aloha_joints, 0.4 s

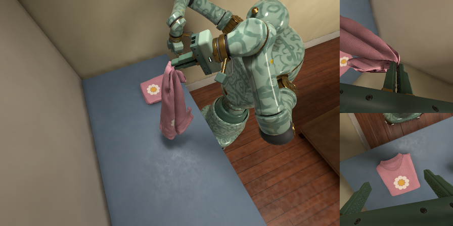R joints 127 42 -97 108 -106 115 -152, 454 -175 299, 0 0 -100, 0 100 0, 110. L joints 129 39 -59 91 115 -104 -26, 556 167 609, 79 -36 -50, 46 -21 86, 5. Torso joints 268. Base. Camera 662 505 971, -10 -45 -89, -96 27 -2
[2.247, 0.679, -1.038, 1.583, 2.009, -1.816, -0.450, 0.04, 2.217, 0.724, -1.692, 1.888, -1.854, 2.015, -2.655, 1.00, 0.268, 0.000, 0.000, 0.000]

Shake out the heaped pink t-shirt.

[2.247, 0.679, -1.037, 1.584, 2.008, -1.816, -0.450, 0.06, 2.216, 0.725, -1.692, 1.888, -1.854, 2.015, -2.655, 1.00, 0.268, 0.000, 0.000, 0.000]
